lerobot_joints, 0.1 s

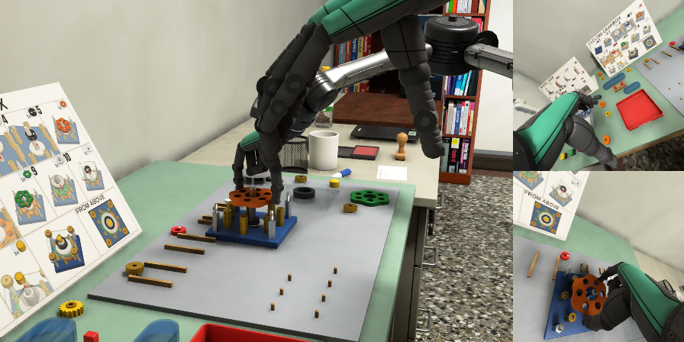R joints 124 50 -111 105 -119 79 -88, 611 -229 83, 1 0 -100, 85 -53 1, 50, tips 15 2 124, 15 90 126, 6 45 62, -10 42 56, -22 41 51. L joints 116 82 -53 126 93 -100 43, 423 292 307, 0 0 -100, -100 0 0, 96, tips 15 12 123, 21 -106 124, 4 -106 125, -13 -107 122, -28 -104 102. Torso joints 131. Base. Camera 401 732 408, 21 -94 -28, -98 -22 1
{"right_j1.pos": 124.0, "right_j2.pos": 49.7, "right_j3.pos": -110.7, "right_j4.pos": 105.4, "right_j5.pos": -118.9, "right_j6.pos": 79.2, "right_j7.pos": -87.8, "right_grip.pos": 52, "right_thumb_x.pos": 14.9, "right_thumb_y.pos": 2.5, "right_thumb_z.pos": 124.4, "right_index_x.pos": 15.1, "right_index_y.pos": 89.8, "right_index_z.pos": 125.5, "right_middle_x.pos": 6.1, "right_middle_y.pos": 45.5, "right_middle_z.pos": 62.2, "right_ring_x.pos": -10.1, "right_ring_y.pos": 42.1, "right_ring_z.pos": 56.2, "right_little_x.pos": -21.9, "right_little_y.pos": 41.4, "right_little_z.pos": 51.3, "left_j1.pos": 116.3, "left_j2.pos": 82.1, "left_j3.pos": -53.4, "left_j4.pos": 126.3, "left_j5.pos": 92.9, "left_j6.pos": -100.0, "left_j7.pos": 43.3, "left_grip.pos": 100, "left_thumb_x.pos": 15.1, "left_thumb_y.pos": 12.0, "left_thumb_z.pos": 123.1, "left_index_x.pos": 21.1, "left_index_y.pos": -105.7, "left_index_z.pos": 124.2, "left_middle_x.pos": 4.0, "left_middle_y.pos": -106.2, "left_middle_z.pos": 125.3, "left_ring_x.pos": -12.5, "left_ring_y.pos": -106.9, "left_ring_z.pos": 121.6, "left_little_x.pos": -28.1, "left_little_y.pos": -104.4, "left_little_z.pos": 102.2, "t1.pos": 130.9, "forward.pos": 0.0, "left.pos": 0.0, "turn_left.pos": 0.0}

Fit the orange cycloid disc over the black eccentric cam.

{"right_j1.pos": 123.2, "right_j2.pos": 49.6, "right_j3.pos": -111.0, "right_j4.pos": 105.5, "right_j5.pos": -119.9, "right_j6.pos": 78.6, "right_j7.pos": -86.9, "right_grip.pos": 36, "right_thumb_x.pos": 16.0, "right_thumb_y.pos": 29.3, "right_thumb_z.pos": 123.3, "right_index_x.pos": 16.9, "right_index_y.pos": 62.5, "right_index_z.pos": 123.5, "right_middle_x.pos": 6.1, "right_middle_y.pos": 45.0, "right_middle_z.pos": 62.4, "right_ring_x.pos": -10.2, "right_ring_y.pos": 42.3, "right_ring_z.pos": 56.0, "right_little_x.pos": -21.4, "right_little_y.pos": 40.9, "right_little_z.pos": 51.6, "left_j1.pos": 116.4, "left_j2.pos": 82.1, "left_j3.pos": -53.4, "left_j4.pos": 126.3, "left_j5.pos": 92.9, "left_j6.pos": -100.0, "left_j7.pos": 43.3, "left_grip.pos": 100, "left_thumb_x.pos": 15.1, "left_thumb_y.pos": 12.0, "left_thumb_z.pos": 123.1, "left_index_x.pos": 21.1, "left_index_y.pos": -105.7, "left_index_z.pos": 124.2, "left_middle_x.pos": 4.0, "left_middle_y.pos": -106.2, "left_middle_z.pos": 125.3, "left_ring_x.pos": -12.5, "left_ring_y.pos": -106.9, "left_ring_z.pos": 121.6, "left_little_x.pos": -28.1, "left_little_y.pos": -104.4, "left_little_z.pos": 102.2, "t1.pos": 130.8, "forward.pos": -0.1, "left.pos": -0.1, "turn_left.pos": 0.0}
